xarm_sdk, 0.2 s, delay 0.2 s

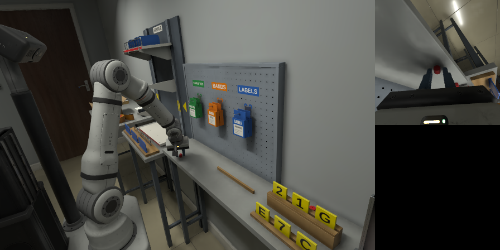R 442 315 20, 19 45 -87, -92 38 0, 27. Base. Camera 170 -624 543, 32 88 -35, 92 -38 -13
arm.set_servo_cartesian([442.4, 315.3, 19.9, -180.0, 29.2, -112.5])
arm.set_gripper_position(206)
base.move(0.0, 0.0, 0.0)

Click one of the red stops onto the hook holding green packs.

arm.set_servo_cartesian([442.6, 316.1, 14.7, -180.3, 29.4, -112.7])
base.move(0.2, 0.0, 0.0)
